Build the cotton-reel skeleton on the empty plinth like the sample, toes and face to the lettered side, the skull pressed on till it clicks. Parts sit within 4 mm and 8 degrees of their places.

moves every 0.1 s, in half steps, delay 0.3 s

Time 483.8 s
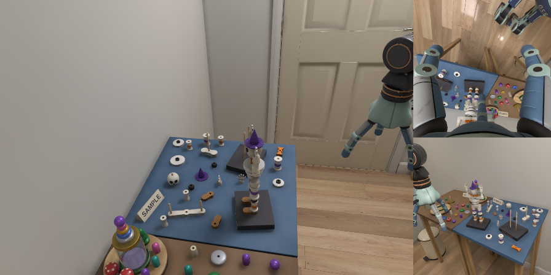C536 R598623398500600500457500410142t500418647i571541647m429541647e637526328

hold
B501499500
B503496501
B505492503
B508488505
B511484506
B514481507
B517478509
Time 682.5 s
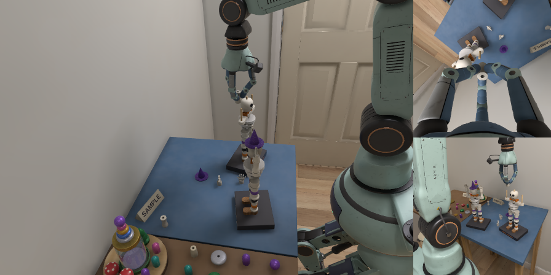C536 R516608456500600501400500495009t500488646i511506646m488507646e592526419

hold
hold
hold
hold
hold
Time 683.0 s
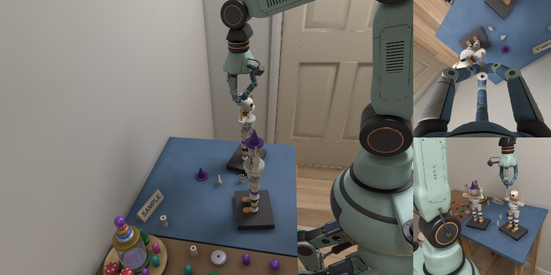C536 R516610456500600501400501495009t500488646i511506646m488507646e592526419

R506508494500500502500
R510514490
R508516492
R502518496
R500530500
R500542500
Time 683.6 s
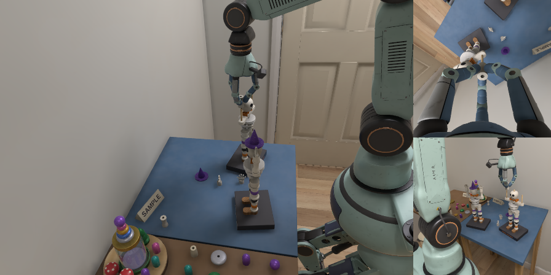C536 R517612454499600501400500495009t500488646i511506646m488507646e593526418

R500544500
R500540500
R500528500
R500514500
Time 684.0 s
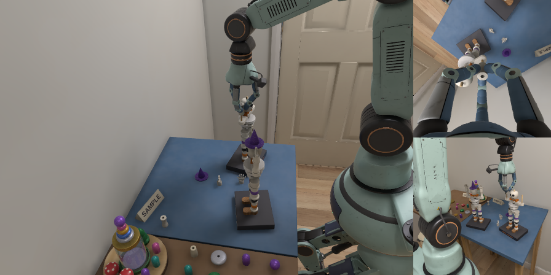C536 R517620454500600501400500495009t500488646i511506646m488507646e591526419

R500506500
hold
hold
hold
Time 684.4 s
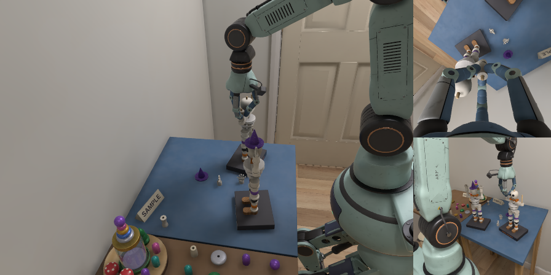C536 R517624454500600501400500495009t500488646i511506646m488507646e590527420

Rt500502499i498499499m503498499
Rt500501500i499500500m501500500
Rt500498500i502501500m498501500
Rt500496500i504502500m496502500
Rt500489500i509505500m491505500
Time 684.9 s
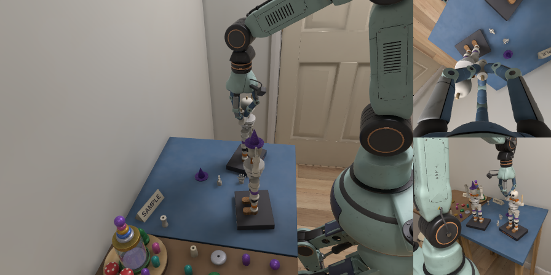C536 R517624454500600501400500495010t500488646i512507646m488507647e590527420

Rt500489500
Rt500493500m495503500
hold
hold
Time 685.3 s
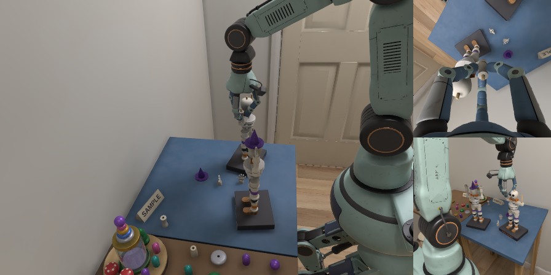C536 R517624454500600501400500495027t500479646i519510646m481511647e590527420

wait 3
R500482500
R500464498
R494448494
R486446489500498500500i499500500m501500500
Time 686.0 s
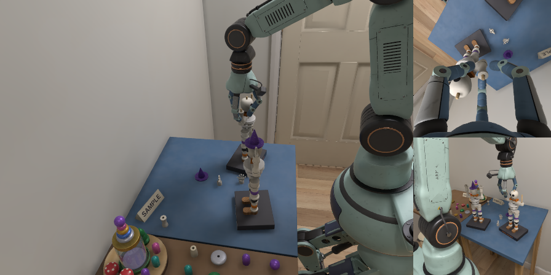C536 R517624454500600501400500495032t500476646i521512647m479512647e590527420

R471470475500496500500t500503499i495497498m505497498
R454504460500494500500t500499500i499500500m501500500
R442534450500492500500t500503500i496498499m504498499
R436554445500490500500t500498501i501501501m498501501
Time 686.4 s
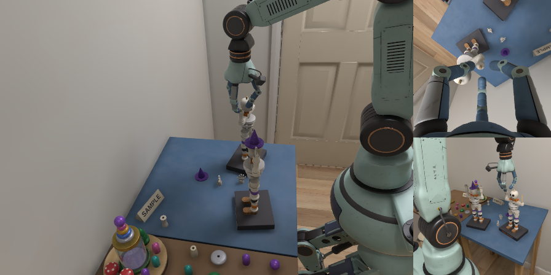C536 R515614452499600501400499494031t500476646i521512646m480512646e591526419

R434562441500490500500t500502499i497498499m503498499
R434560441500492500500t500499501i502501501m498501501
R434560443498492500500
R432562443498490502500t500499501
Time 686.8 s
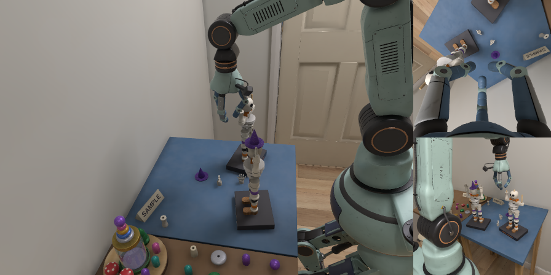C536 R502622441500600502401500488027t500477646i518511646m482510646e580529422

R432562441498490502500
R434560441498492502500
R434562443500492502500
R434562443500490502500
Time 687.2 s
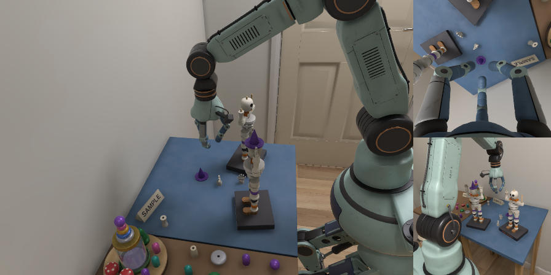C536 R487635429500600501402501481029t500477647i519511647m481511647e563536421

R434562443498490500500
R434560443498492500500
R434560443498492502500
R434560443500490502500
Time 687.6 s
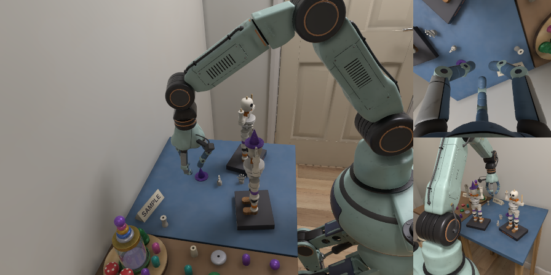C536 R472649416500600501403501474029t500477647i520511647m481511647e547547417

R440556448500492502500
R450548456498494502500
R465532469498494502500
R479518483
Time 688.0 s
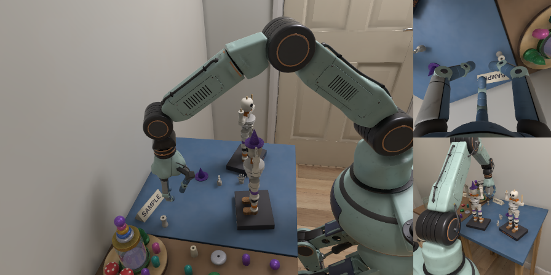C536 R458662404501600501405501468029t500477647i520511647m481511647e534562411

R490508492
hold
hold
hold
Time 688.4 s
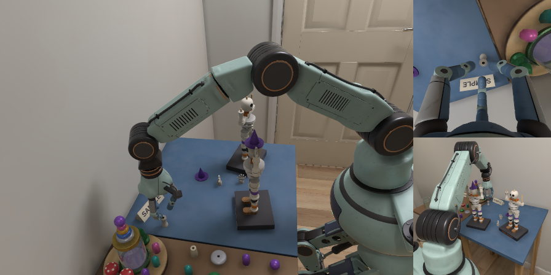C536 R451668398500600501406500465029t500477647i520511647m481511647e529569409

hold
R500514500
R500530500
R500542500
R500546500
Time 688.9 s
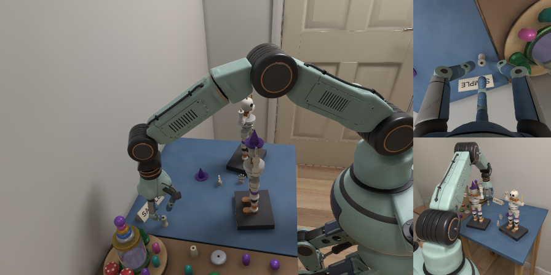C536 R451668398500600500406500465029t500477647i520511647m481511647e529569409

R500536502
R500520502
R500510500
hold
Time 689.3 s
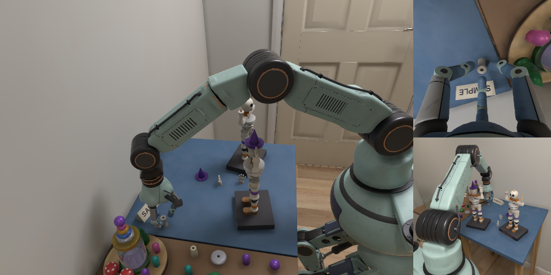C536 R451677398500600500406500465029t500477647i520511647m481511647e526573408

hold
R500500500t500506500i496497500m504497500
hold
Rt500506500i495497500m505497500
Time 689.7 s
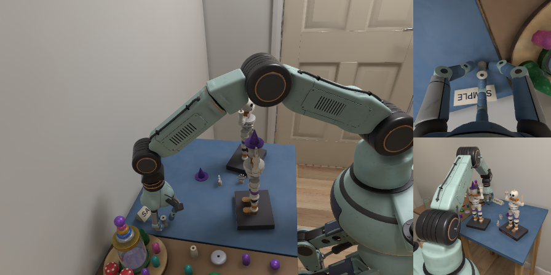C536 R451679398500600500406500465029t500477647i520511647m481511647e526574408

Rt500506500i495498500m505498500
Rt500506500i495498500m505498500
Rt500506500i495497500m505497500
Rt500506500i495497500m505497500
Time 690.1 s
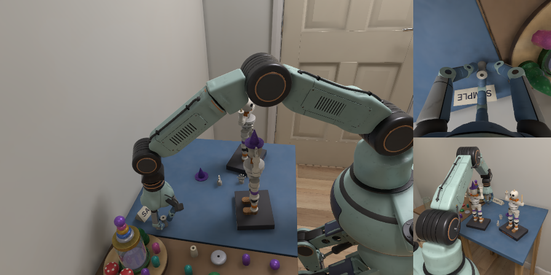C536 R451679398500600500406500465017t500484647i515508647m486508647e526574408

Rt500502499i497498499m502498499
Rt500505497i493496496m506496496
hold
Rm506497496
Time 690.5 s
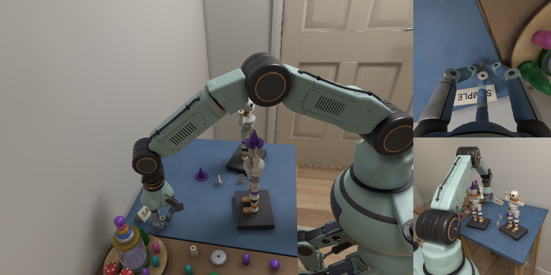C536 R451679398500600500406500465010t500488648i512507648m488507648e526574408

hold
hold
R508490510500496500500
R521476521500494500500
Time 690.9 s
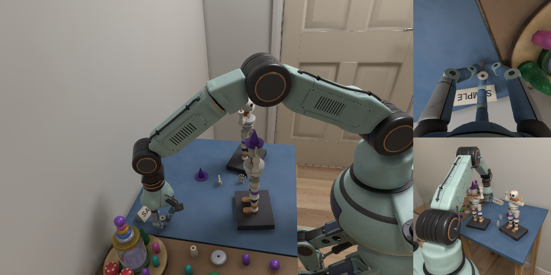C536 R451679398500600500406500465009t500488647i512507647m489506646e526574408

R538458539500490498500
R550444554500486498500
R557436562502484500500
R561432562502484500500
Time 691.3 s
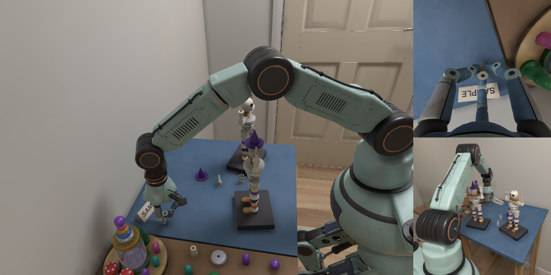C536 R455674402500600500408500461009t500489647i512507647m489506646e530567411

R561434562500484498500
R559434564500482498500
R559432564502482498500
R559434564502484498500
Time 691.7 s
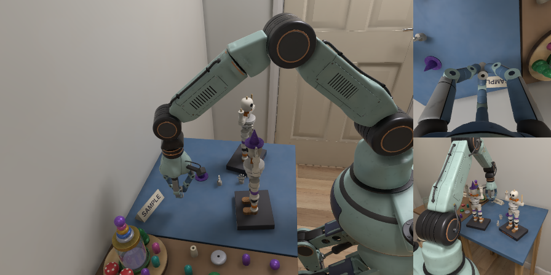C536 R468660416500600501413500450009t500489647i512507647m489506646e543552417

R559434564502484498500
R559434564502482498500m505498498
R559432564500482498500
R561432564500484498500
